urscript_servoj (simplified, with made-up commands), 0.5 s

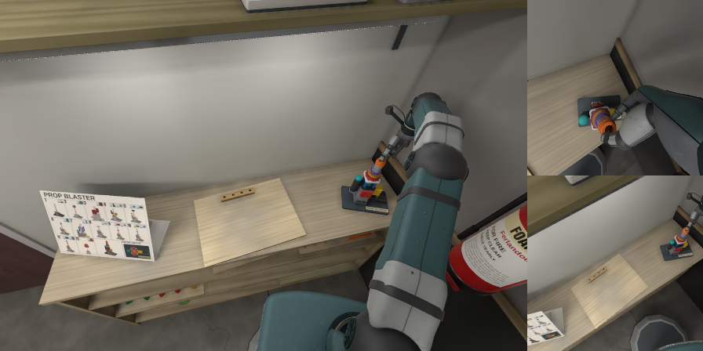R joints 16 63 43 73 29, 690 -153 282, -42 43 -80, 56 -57 -60, 15, tips 14 24 125, 15 66 125, 7 43 69. Torso joints 781. Base. Head 11 51. Camera 15 186 927, 61 12 -78, 19 -98 0
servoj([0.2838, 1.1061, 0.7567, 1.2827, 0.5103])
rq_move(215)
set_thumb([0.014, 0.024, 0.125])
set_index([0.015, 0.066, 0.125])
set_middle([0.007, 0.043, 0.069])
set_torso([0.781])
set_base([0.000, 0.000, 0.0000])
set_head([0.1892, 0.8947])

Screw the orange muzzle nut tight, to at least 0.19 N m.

servoj([0.2976, 0.9200, 1.1132, 1.1119, 1.5003])
rq_move(254)
set_thumb([0.017, 0.031, 0.123])
set_index([0.016, 0.059, 0.124])
set_base([0.000, 0.000, 0.0004])
